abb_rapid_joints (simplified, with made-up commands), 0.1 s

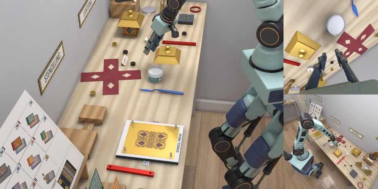R joints 42 24 7 122 -3 9 18, 451 -298 99, 35 -21 -91, 75 64 14, 37. Torso joints 358. Base. Camera 739 1319 1157, -11 -77 -63, -99 17 -3
MoveAbsJ [42.4,24.3,6.9,122.4,-3.4,9.2,17.5], v10, fine, tool0;
g_MoveTo 36.7;
Set_torso [357.7];
Set_base [0.0,0.0,0.0];

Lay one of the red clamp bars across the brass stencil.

MoveAbsJ [55.9,27.6,13.9,115.1,-5.7,19.9,0.9], v600, fine, tool0;
Set_base [0.0,-0.1,0.0];
